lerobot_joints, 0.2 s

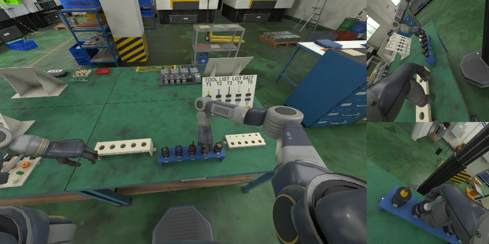R joints 25 75 -101 63 105 -102 -139, 431 -158 145, 0 0 -100, -100 1 0, 33, tips 14 24 124, 24 72 125, 7 71 125, -10 40 61, -21 40 55. L joints 94 61 -71 96 99 -101 -73, 341 375 255, 0 0 -100, -25 97 0, 40, tips 15 -19 124, 24 -74 125, 7 -74 125, -10 -40 66, -21 -39 60. Torso joints 736. Base. Camera 111 -5 743, 64 -6 -77, -9 -100 0
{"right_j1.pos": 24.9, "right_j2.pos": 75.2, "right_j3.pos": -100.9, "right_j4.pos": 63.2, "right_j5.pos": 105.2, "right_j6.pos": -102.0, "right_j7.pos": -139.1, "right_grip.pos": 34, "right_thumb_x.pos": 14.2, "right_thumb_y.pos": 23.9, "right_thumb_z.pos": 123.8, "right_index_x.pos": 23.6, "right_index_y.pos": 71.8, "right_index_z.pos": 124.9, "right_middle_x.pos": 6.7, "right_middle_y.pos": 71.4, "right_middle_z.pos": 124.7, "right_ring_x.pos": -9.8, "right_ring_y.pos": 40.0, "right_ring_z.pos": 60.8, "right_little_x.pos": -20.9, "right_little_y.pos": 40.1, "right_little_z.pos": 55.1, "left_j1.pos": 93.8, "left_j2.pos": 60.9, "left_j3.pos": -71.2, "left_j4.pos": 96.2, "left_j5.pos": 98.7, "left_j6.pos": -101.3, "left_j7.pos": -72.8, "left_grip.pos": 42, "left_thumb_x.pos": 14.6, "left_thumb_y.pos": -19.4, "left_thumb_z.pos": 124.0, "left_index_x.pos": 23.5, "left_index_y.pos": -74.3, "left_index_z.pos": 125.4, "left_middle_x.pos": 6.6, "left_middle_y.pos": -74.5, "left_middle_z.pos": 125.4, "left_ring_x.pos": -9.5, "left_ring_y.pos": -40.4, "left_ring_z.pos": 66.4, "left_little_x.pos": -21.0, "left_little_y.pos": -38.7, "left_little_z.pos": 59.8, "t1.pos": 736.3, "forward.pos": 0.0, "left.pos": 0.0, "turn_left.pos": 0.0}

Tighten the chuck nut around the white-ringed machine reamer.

{"right_j1.pos": 33.0, "right_j2.pos": 73.1, "right_j3.pos": -98.2, "right_j4.pos": 66.1, "right_j5.pos": 109.6, "right_j6.pos": -94.6, "right_j7.pos": -120.8, "right_grip.pos": 19, "right_thumb_x.pos": 19.7, "right_thumb_y.pos": 66.1, "right_thumb_z.pos": 104.3, "right_index_x.pos": 20.6, "right_index_y.pos": 47.0, "right_index_z.pos": 116.9, "right_middle_x.pos": 5.6, "right_middle_y.pos": 48.4, "right_middle_z.pos": 115.5, "right_ring_x.pos": -9.8, "right_ring_y.pos": 40.0, "right_ring_z.pos": 58.5, "right_little_x.pos": -20.5, "right_little_y.pos": 40.2, "right_little_z.pos": 53.9, "left_j1.pos": 93.8, "left_j2.pos": 60.9, "left_j3.pos": -71.2, "left_j4.pos": 96.2, "left_j5.pos": 98.8, "left_j6.pos": -101.3, "left_j7.pos": -72.8, "left_grip.pos": 42, "left_thumb_x.pos": 14.7, "left_thumb_y.pos": -19.0, "left_thumb_z.pos": 124.0, "left_index_x.pos": 23.6, "left_index_y.pos": -73.9, "left_index_z.pos": 125.4, "left_middle_x.pos": 6.7, "left_middle_y.pos": -74.4, "left_middle_z.pos": 125.4, "left_ring_x.pos": -9.6, "left_ring_y.pos": -40.5, "left_ring_z.pos": 65.9, "left_little_x.pos": -21.3, "left_little_y.pos": -39.1, "left_little_z.pos": 59.4, "t1.pos": 736.1, "forward.pos": -0.1, "left.pos": -0.1, "turn_left.pos": 0.0}
